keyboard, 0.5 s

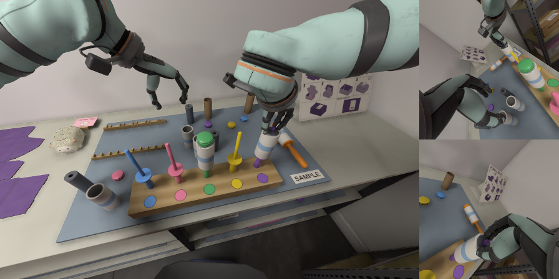R 156 245 268, 2 100 2, 85 -2 53, 27, tips 13 19 105, 18 58 105, 4 59 105. L -99 198 312, -1 100 0, -90 -1 -44, 48, tips 13 -9 104, 18 -70 105, 3 -70 105. Base. Head 3 36. Camera 1304, -1 73 68, 100 1 0

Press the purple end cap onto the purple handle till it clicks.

R> r43 x1 middle -1 0 0
